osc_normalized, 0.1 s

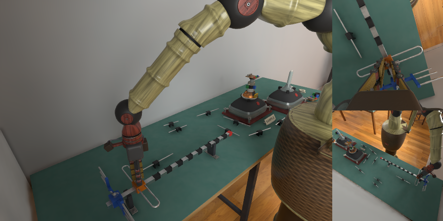R 391 612 874, 0 1 -100, -96 29 0, 20. Base. Camera -126 794 1432, 75 -47 -47, -55 -83 -5

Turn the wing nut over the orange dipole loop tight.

[0.000, 0.000, 0.000, 0.000, 0.000, 0.000, 0.41, 0.000, 0.000, 0.000]
